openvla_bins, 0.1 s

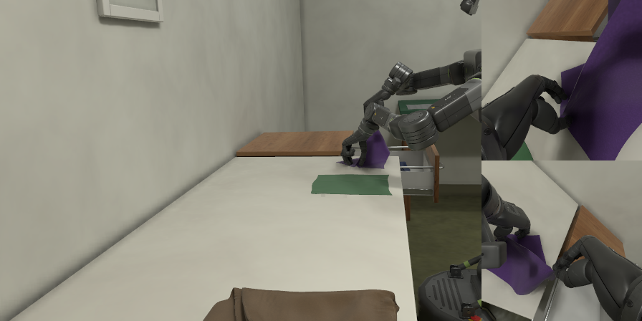R 543 -152 1937, 7 98 21, -96 0 29, 0, tips 14 39 124, 24 45 124, 6 47 125, -11 43 56, -22 42 50. L 449 7 1855, 7 97 21, 70 10 -70, 32, tips 15 -23 124, 24 -71 125, 7 -70 125, -10 -40 66, -21 -39 59. Base. Camera 1227, -7 -97 -21

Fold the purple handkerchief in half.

128 128 128 128 128 128 0 128 128 128 128 128 128 128 128 128 128 128 128 128 128 128 128 129 128 128 128 128 85 128 128 128 128 128 128 128 128 128 128 128 128 128 128 128 128 128 128
